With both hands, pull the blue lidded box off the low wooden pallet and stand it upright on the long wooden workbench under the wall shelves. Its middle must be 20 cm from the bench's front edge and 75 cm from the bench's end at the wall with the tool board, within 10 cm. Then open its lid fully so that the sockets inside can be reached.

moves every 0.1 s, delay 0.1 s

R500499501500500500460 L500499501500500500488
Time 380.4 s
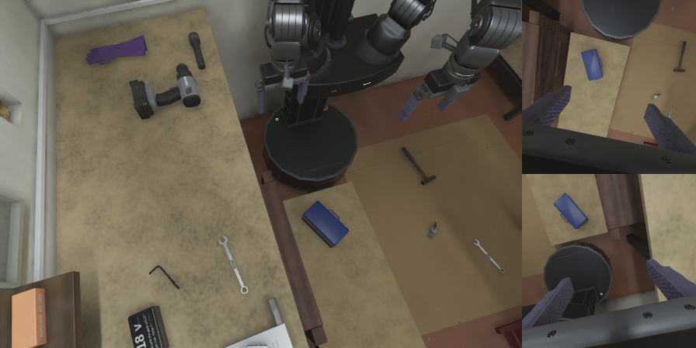C567 R517673381500600500404500473110e522592465 L615666368500600500596500527110e633594451

R501502500500500500460 L499503502500499500500
R501507497499501499460 L496508503500496501500
R502514491498502498500 L492517505500492502500
R504522485497503498460 L487527507501488504500
R505529482496503497460 L485534508501485505500
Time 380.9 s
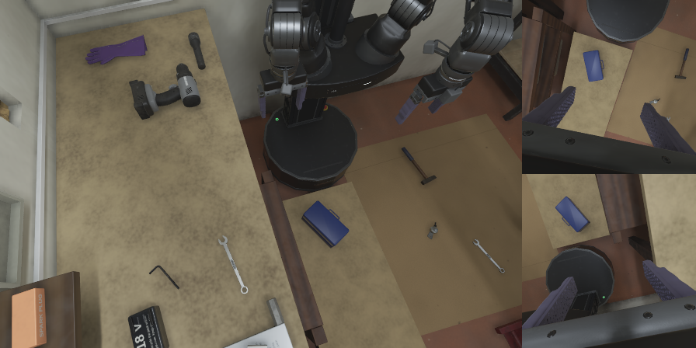C567 R518679377502600498403502476091e520591461 L611674370497600501592503538098e632594451

R506532481496503496460 L484537508501483505500
R507531480496504496460 L484538509501482505500
R509531480496504496460 L486539508501482505500
R510530480495504496460 L488538506501482505500
R510529481495504495460 L489536505501482505500
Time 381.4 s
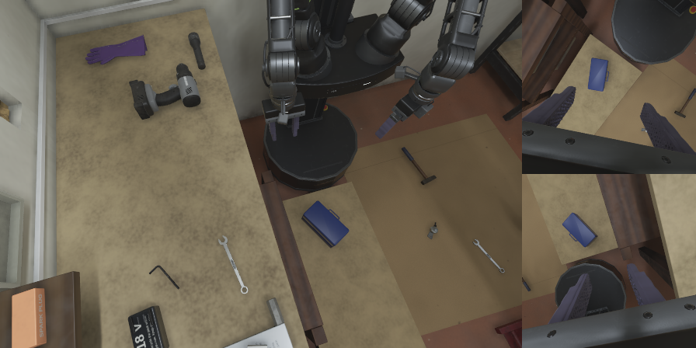C567 R522697365509599491402508482046e515592448 L603696374488599501574509567098e630594449

R511528482496504495460 L490536505501482505500
R512527483497503496463 L491535504501482506500
R513525483496504496500 L493535503501483506500
R513524483496504496500 L494534503501483505500
R514524484496504496500 L495533502501482505500
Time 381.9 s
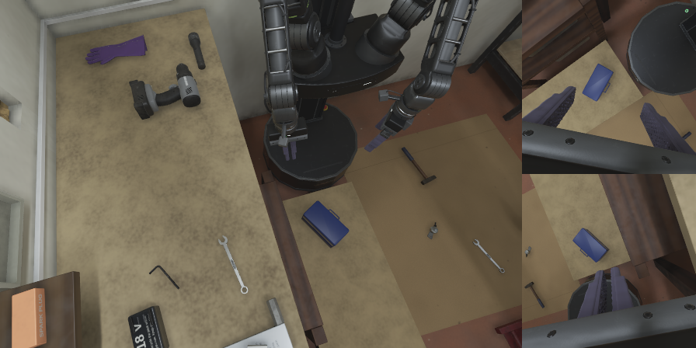C567 R528712355517597484402515489001e510596434 L598716375478598498546512588098e627598442

R515523484496504496500 L497533501500482505500
R516522486496504496500 L499532500500482505500e497509484
R517521486496504496500 L500531499501482505500
R518521486496504496500 L501531498501482505500
R518520486496504496500 L503531498501482505500
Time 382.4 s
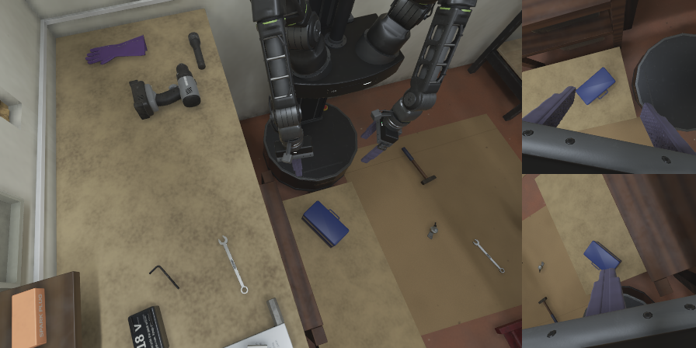C567 R536724347522595477402521495000e507600423 L597733375472596492515513598098e625602435

R519518487495504496500 L505529497501482505500
R519517487495505496500 L506528496501482505500
R520516488495504497500 L507528495501482506500
R521516488494504497500 L508528494500483506500
R522515489494504497500 L510527493500483505500
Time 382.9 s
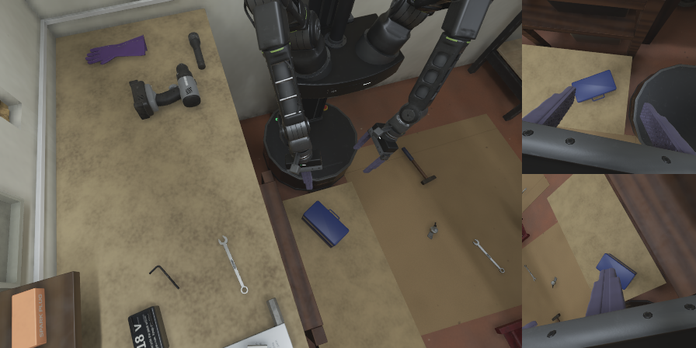C567 R547736338526590466404528501000e508607409 L600751371466593483476509597098e637614421

R522514489493505498500 L511526493501482505500
R523513489493505498500 L512525492501482505500
R525512490492504498500 L514525491501482505500
R523510491492504498500 L515524490501483505500
R522508492492504498500 L515522490500484505500
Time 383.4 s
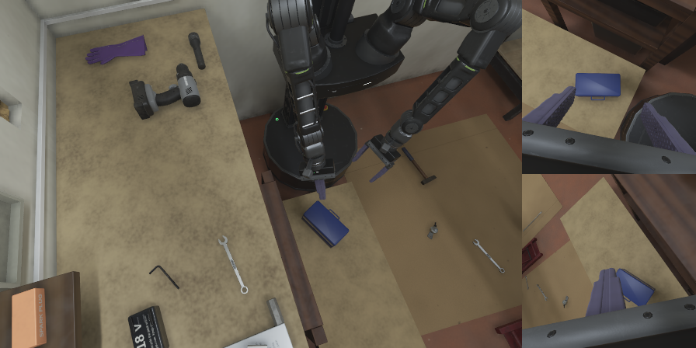C567 R559743332527584453405532504000e520610400 L606765367466591475447504585098e654627415

R517506494493503499500 L513516492500487504500
R511504496495502500500 L509509495500492502500
R505501498 L504504497500496501500
R502500500499500500500
hold
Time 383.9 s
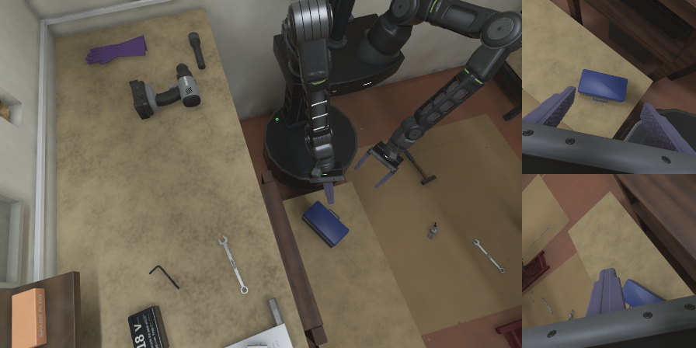C567 R566746329526580445406534505000e531613394 L611771363466589470433500574098e669640415

R500499501
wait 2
R500499501
R500499502 L500499502
hold
L500499502
hold
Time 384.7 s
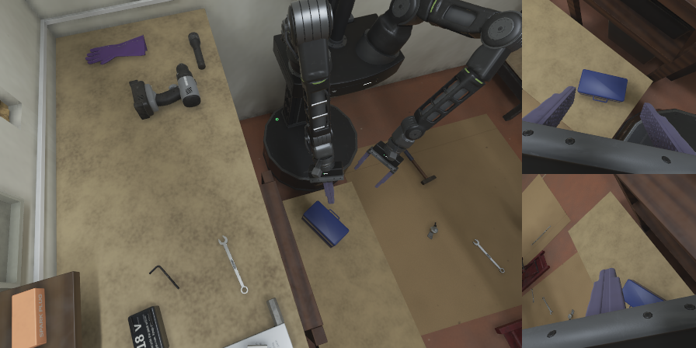C567 R566746329526579445406534505000e531613394 L611771364466589470433500574098e670640415

hold
L500500501
R500501501 L500502501
R500504501e503505500 L500504500e501506500
R500507501e503509501 L500508500e500509501
R501510501e501512501 L500511501e499512500
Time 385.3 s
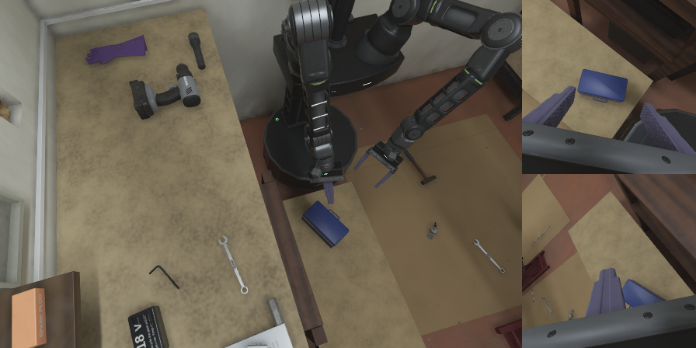C567 R566747329526579445406534505000e531614394 L611772364466589470433500574098e670642415

R500513500e500515500 L500513502e499514500
R500517500e500518500 L500516501e499517500
R500519501e500521500 L500519501e499520500
R500522501e500523499 L500522501e500523499
R500524501e501524497 L500525501e501526499
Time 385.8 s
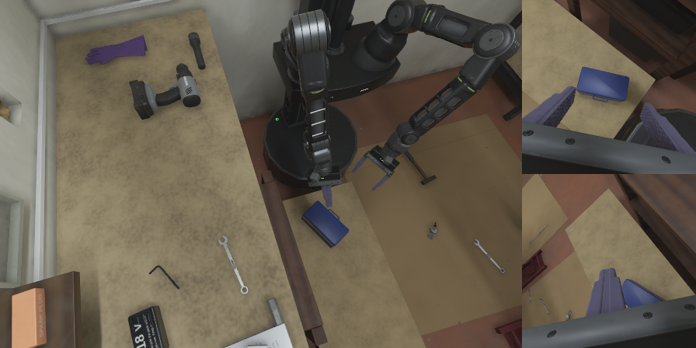C567 R566757329526579445406534505000e531626394 L611783364466589470433500574098e671653415

R500524501e501524497 L500525500e501526499
R500522501e501523498 L499522501e500523499
R500519501e500521499 L499519501e500520500
R500518501e500520500 L500518501e500520500
R500519500e500521500 L500519501e499520500
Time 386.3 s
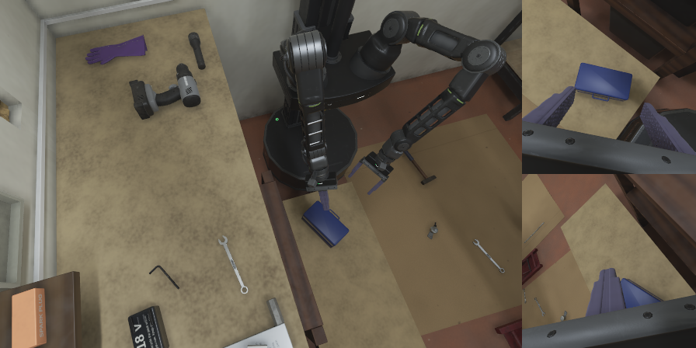C567 R566770329526579445406534505000e532638393 L611796364466589470433500574098e671666415

R500520500e500521500 L500520501e499520499
R500520501e500521499 L500521501e499521499
R500519501e500520500 L500519500e499520499
R500519501e501521500 L500519500e499520500
R500520501e501522499 L500520501e500522499
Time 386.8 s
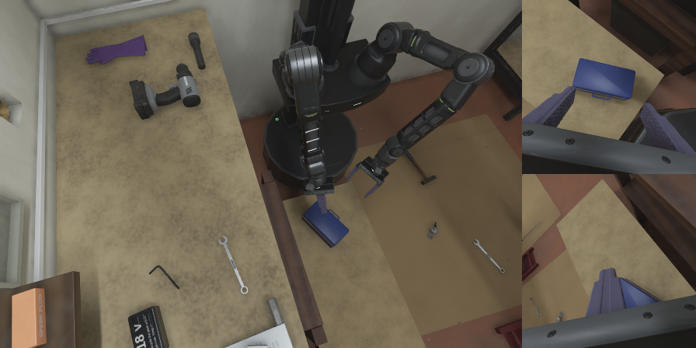C567 R566780329526579445406534505000e532647393 L611806364466589470433500574098e671676415

R500520501e500521499 L500520501e500521499
R500519500e500520500 L500519501e499520499
R500518500e500520501 L500518500e499519500
R500519501e500521500 L500520500e499521500
R500520501e500521500 L500520501e499521499
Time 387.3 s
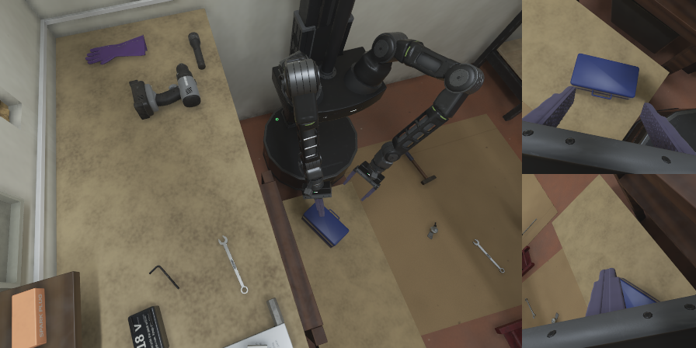C567 R566793329526579445406534505000e532661393 L611818364466589470433500574098e671689415

R500521501e501522499 L499521501e499522499
R500520501e500521499 L500520501e499521499
R500519501e500520500 L500519501e499520500
R500519500e500521500 L500520500e500521500
R500519500e500521500 L500520500e499521500
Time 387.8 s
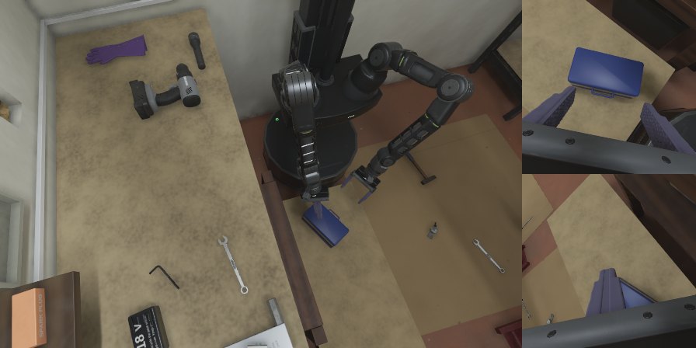C567 R566804329526579445406534505000e532673393 L611830364466589470433500574098e671701415

R500520500e500521499 L500520501e499520500
R500519501e500520500 L500519501e499519500
R500519501e500521500 L500519501e500520500
R500520501e501521499 L500520500e500521500
R500520501e501521499 L500520500e500521499
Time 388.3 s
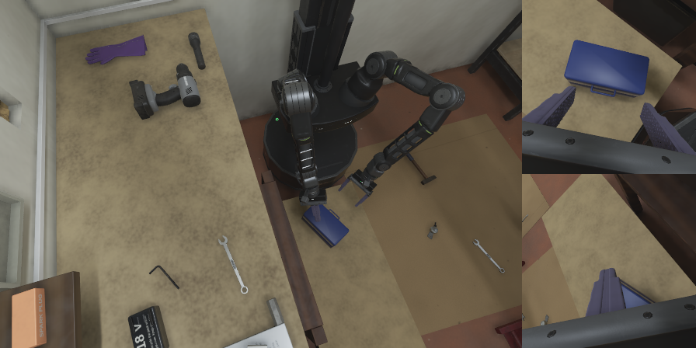C567 R566816329526579445406534505000e532684393 L611841364466589470433500574098e671712415

R500518500e500520500 L500518501e499519500
R500519500e500520500 L500519501e499520500
R500520500e500521499 L500521500e499521499
R500519501e500520500 L500520500e499520499
R500518501e500520500 L500518501e499519500
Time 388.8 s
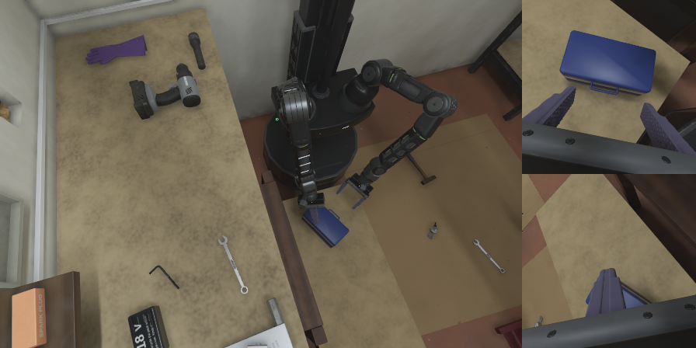C567 R566827329526579445406534505000e532695393 L611853364466589470433500574098e671724415

R500519501e500520500 L500519501e500520500
R500519500e500521500 L500519500e500520500
R500520500e500521499 L500520500e499521500
R500519500e500520499 L500519501e499520500
R500517501e500519501 L499517501e499518500
